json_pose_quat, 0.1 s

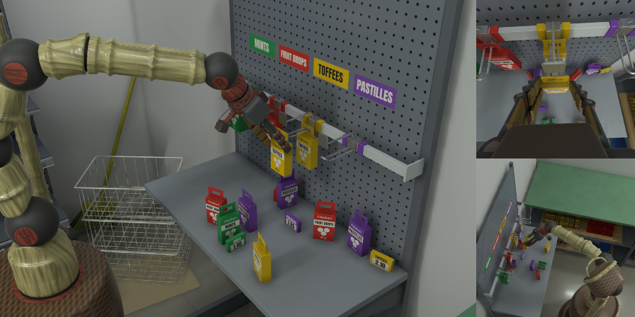R 646 150 302, 46 33 -82, 58 -81 0, 57. Base. Camera 604 -994 924, -4 86 -51, 100 3 -4
{"arm": {"position": [0.646, 0.150, 0.302], "rotation": [0.092, -0.909, -0.291, -0.282], "gripper": 0.057}, "base": [0.000, 0.000, 0.000]}

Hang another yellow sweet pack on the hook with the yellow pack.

{"arm": {"position": [0.657, 0.157, 0.297], "rotation": [0.093, -0.909, -0.291, -0.283], "gripper": 0.055}}
